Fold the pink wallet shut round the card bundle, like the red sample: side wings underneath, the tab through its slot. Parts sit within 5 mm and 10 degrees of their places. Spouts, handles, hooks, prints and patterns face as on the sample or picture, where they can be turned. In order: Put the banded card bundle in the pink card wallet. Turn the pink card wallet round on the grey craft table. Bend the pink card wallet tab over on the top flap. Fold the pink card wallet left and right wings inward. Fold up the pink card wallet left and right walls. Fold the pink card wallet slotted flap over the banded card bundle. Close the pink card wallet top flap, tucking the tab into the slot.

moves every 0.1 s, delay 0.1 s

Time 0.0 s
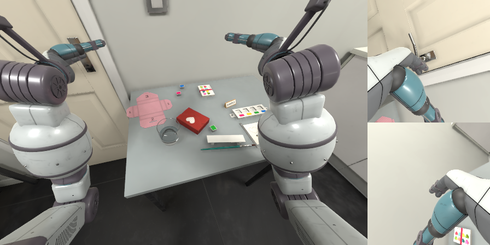C548 R550532367453503588587521545119t521486652i530630654m506630655e595625271 L417537369539499592588472462119t521513652i530370654m506370654e402636267

hold
R500498500e494501500 L500498500e505500501
R500495500e481504501 L500495500e516500504
R500490499e469504501 L500490500e526497506
R500485499e465499500 L500486500e529493507
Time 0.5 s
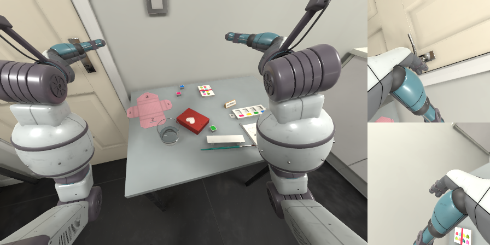C548 R550531367453503588587521545119t521486652i530630654m506630655e592627271 L417537369539499592588472462119t521513652i530370654m506370654e404637268

R500480500e466493500 L500481499e529487506
R500477500e466488500 L500477499e527483507
R500473500501501500500e466484502 L500473500e527479509
R500470500e468481504 L500471500e525476511
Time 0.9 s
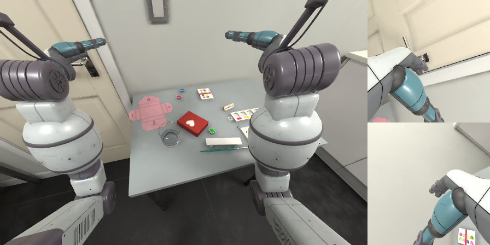C548 R551531369453503588587521546119t521486652i530630654m506630655e578632274 L417536371539499592588472462119t521513652i530370654m506370654e415640273

R500472500e473480503 L500472500e522476509
R500474500e477479502 L500474500e519477506
R500476499e480479500 L500476500e517478503
R500476499e481479500 L500476500501500500500e515478502
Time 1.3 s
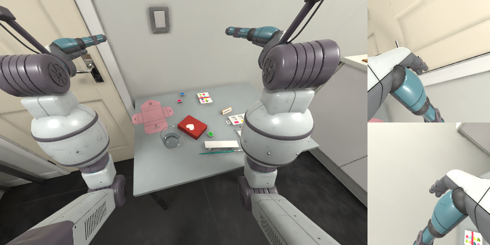C548 R551529371453502588587520545119t521486652i530630654m506630655e568633277 L417534373539498592588472462119t521513652i530370654m506370654e424640279

R500478500e484480499 L500478500e514479501
R500479501e485480498 L500479500e513479501
R500477500e485479499 L500478500e514477502
R500476499e485478498 L500477500e514476502
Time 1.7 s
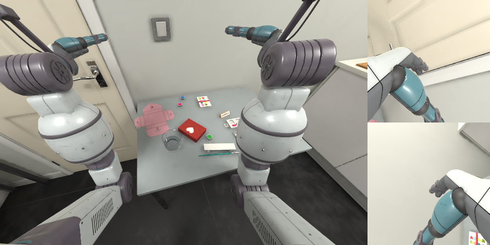C548 R551529373453502588587520545119t521486652i530630654m506630655e561634279 L417534375539498592588472461119t521513652i530370654m506370654e430640282

R500475499e484477498 L500475499e514475502
R500476500e486477496 L500476499e513475500
R500475500501500500500e485476496 L500475500e514474500
R500475500e485476496 L500476500e514474500
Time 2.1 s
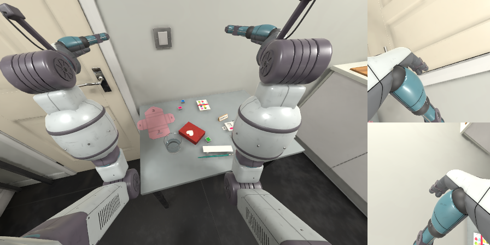C548 R551529376453502588587520545119t521486652i530630654m506630655e556634282 L418534378540498592588472461119t521513652i530370654m506370654e436640286

R500476499e485476496 L500476500e514474499
R502499500e503500502 L501502501
R502483497
hold
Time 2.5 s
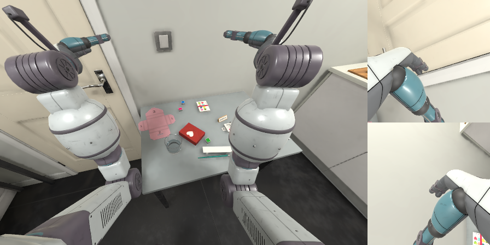C548 R552529377453501588587520546119t521486652i530630654m506630655e552635280 L417535379539498592588472462119t521514652i530370654m506370654e438639286

hold
hold
L502499500 B499500501
B492504510
B481510522
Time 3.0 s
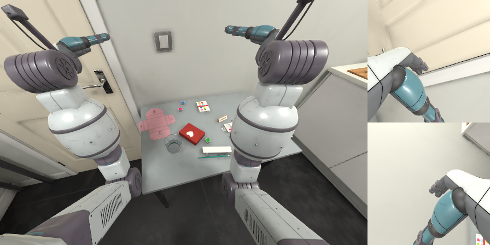C548 R552529377453501588587520546119t521486652i530630654m506630655e554634281 L417535379539498592588472462119t521514652i530370654m506370654e438639286

B472514531
B474513528
B486508516
hold
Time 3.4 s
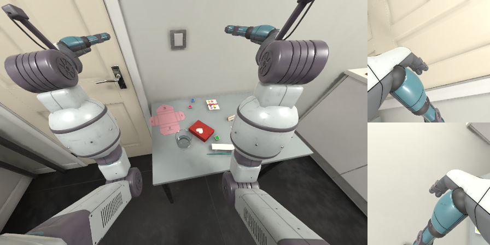C548 R552529377453501588587520546119t521486652i530630654m506630655e554634282 L418534379539497592588472462119t521514652i530370654m506370654e439639287

hold
hold
hold
hold
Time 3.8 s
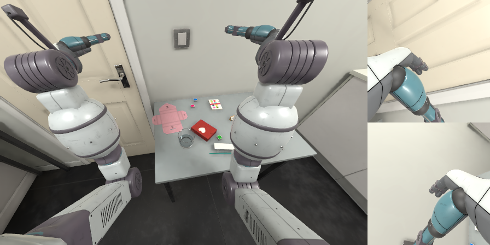C549 R552530376453502588587521545119t521486652i530630654m506630655e552633280 L418535379540498592588472462119t521514652i530370654m506370654e437639285

hold
hold
hold
hold
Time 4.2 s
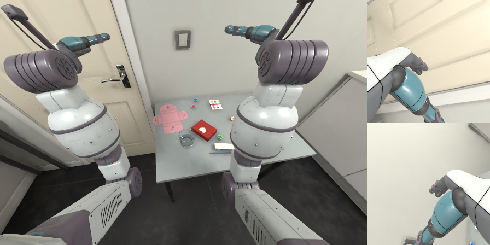C548 R552529376453501588587520546119t521486652i530630654m506630655e554634282 L418534379539498592588472462119t521514652i530370654m506370654e438639287

hold
R499497498e491498500 L499497498e490499498
R500492499e474493500 L500492499e471494493
R500485500501500500500e461485500 L500485500501500500500e457487489
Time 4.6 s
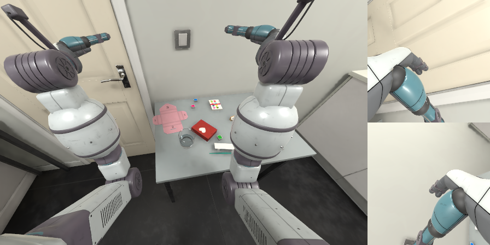C548 R552529376453501588587520546119t521486652i530630654m506630655e552634282 L418534379539498592588472462119t521514652i530370654m506370654e437639286

R499478499e458477498 L498479499e463479489
R499474498e459471497 L498475498e482475493
R501469498e461465498 L501469498e490470496
R502468499500501500500e463462498 L502468499e490468496
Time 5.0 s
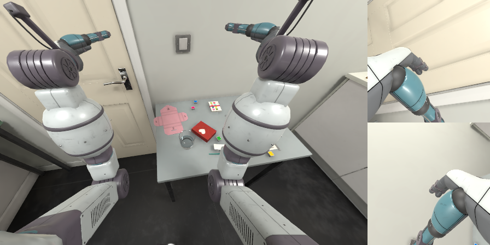C548 R552528378453500588586519546119t521486652i530630654m506630655e538632284 L418533381539496592588472461119t521514652i530370654m506370654e425639286

R500471500e469464494 L501471499500500500500e493470493
R499473499e473466491 L499474499e498473491
R500477499500501500500e477468488 L499477499e494474487
R501475499e477466488 L500476499e492473487
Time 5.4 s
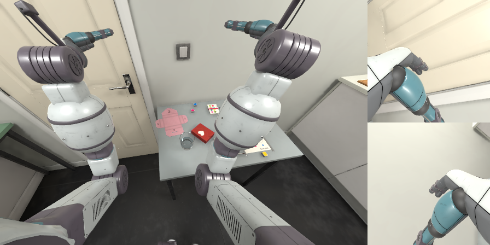C548 R552528384453500588587519546119t521486652i530630654m506630655e526629288 L419533386539496592588472461119t521514652i530370654m506370654e423638290

R500478500e476466487 L500478500500500500500e496474485
R500480501e475466485 L500480500e502475486
R500487502e476469482 L500487502e503478482
R501494503499500500500e480474481 L500494502499500500500e503482481
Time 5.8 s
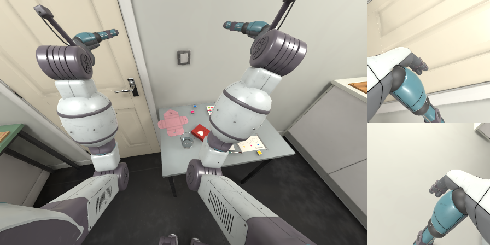C548 R554530393453500588587519546119t521486652i530630654m506630655e517627292 L420535395539496592588472461119t521514652i530370654m506370654e422639293

R500502503498500500500e487486486 L500502503498500501500e502491486
R501507503 L500506503e501498493
L501506503
hold
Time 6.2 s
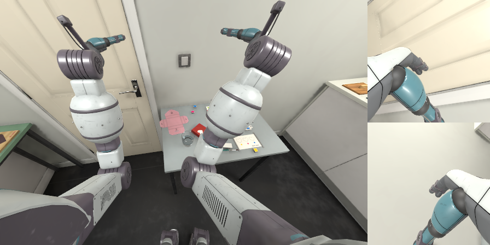C548 R555537401453502588587520546119t521486652i530630654m506630655e513627294 L420542404539498592588472462119t521514652i530370654m506370654e424641295

hold
hold
B500500501
B504499511
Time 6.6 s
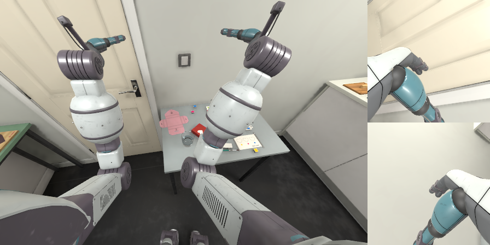C548 R555536401453501588587520546119t521486652i530630654m506630655e513627293 L421541403539498592588472462119t521514652i530370654m506370654e424641294

B510497528
R499500502 B516496547
B520495559
B521495563
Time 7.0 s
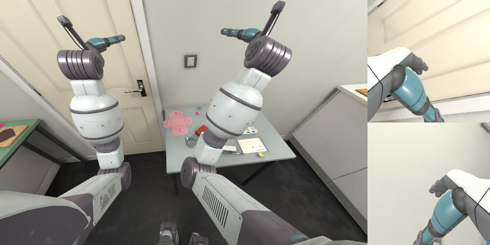C548 R555536401453501588587520546119t521486652i530630654m506630654e513627294 L420541403539497592588473462119t521514652i530370654m506370654e424641295

B519495557
B514496542
B507498521
hold
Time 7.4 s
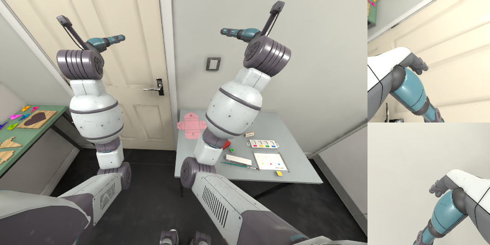C549 R554536401453502588587520546119t521486652i530630654m506630655e513627293 L421541403539498592588472461119t521514652i530370654m506370654e424641294

hold
hold
R500499500
hold
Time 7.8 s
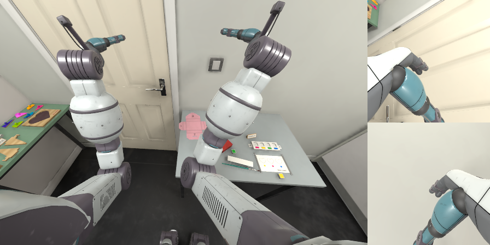C548 R554536401453501588587520546119t521486652i530630654m506630655e513627294 L421541403539497592588473461119t521514652i530370654m506370654e424641295

hold
hold
hold
hold
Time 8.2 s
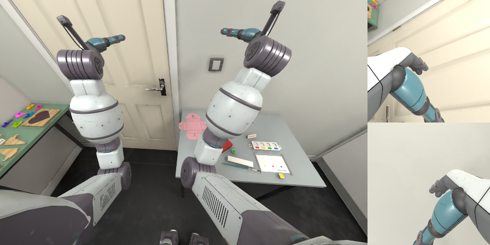C548 R555536401453501588587520546119t521486652i530630654m506630655e513627293 L421541403539498592588472462119t521514652i530370654m506370654e424641294

hold
hold
Ri498500500m500484500
R500500500i495500500m500452488 L500500500
Ri493500499m502431459
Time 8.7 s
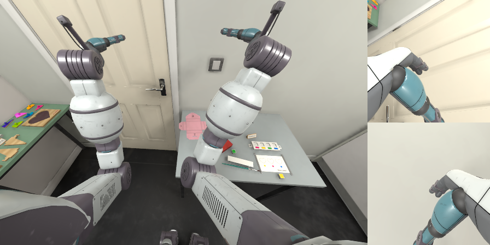C548 R555536401453501588587520546119t521486652i530630654m506627655e513627294 L421541403539498592588472462119t521514652i530370654m506370654e424641294

Ri494500499m503444442
Rm503472452
hold
hold
